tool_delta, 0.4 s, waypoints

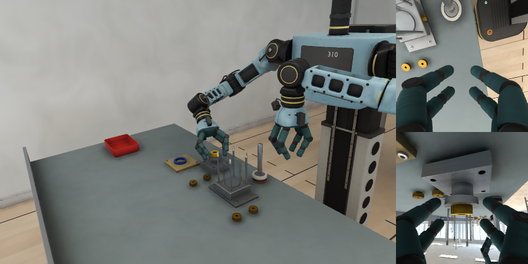R 35 464 960, 24 62 -75, 95 0 30, 59, tips 18 -38 131, 19 38 131, -19 36 131, -19 -36 131. L 236 373 755, 0 100 0, 95 0 30, 23, tips 18 20 131, 19 -19 131, -19 -19 131, -19 19 131. Base. Camera 530, -2 37 93, 100 6 0

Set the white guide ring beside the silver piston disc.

R466529497499500500497t500501500i500498500m500500501r500500500 L500500500500500500501t500500500i500500500m500500500r500500500 B500500500
